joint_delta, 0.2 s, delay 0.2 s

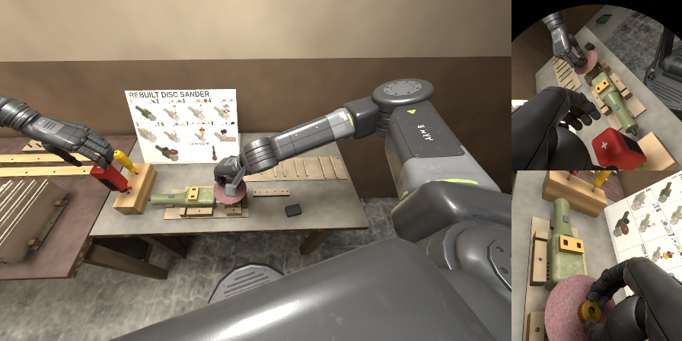R joints 86 36 -109 121 43 -50 60, 389 -33 127, -1 0 -100, 74 67 0, 19, tips 12 29 123, 24 63 125, 7 63 125, -10 43 56, -22 42 51. L joints 72 44 -52 62 104 -109 -89, 493 318 251, 0 0 -100, 35 94 0, 62, tips 15 -8 124, 21 -85 125, 4 -86 125, -12 -86 122, -28 -88 109. Torso joints 357. Base. Head -17 53. Camera 66 -21 640, 56 -18 -81, -30 -95 0

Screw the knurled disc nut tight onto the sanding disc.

R499498501500499496506501t500499500i500501500m500501500r500500500l500500500 L500500500500500500500499t500500500i500499500m500500500r500500500l500501500 B500500500
